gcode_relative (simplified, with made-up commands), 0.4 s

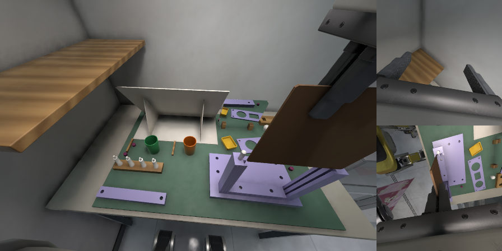R 268 -159 407, -1 0 -100, 100 -2 -1, 2. L 533 209 742, 73 50 -45, 57 -82 0, 110. Base. Head 5 46. Camera 120 7 510, 69 6 -72, 8 -100 0

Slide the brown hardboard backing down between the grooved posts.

T1 G91 G1 X0.5 Y0.0 Z-8.3 A0.0 B0.0 C0.0 S0.1
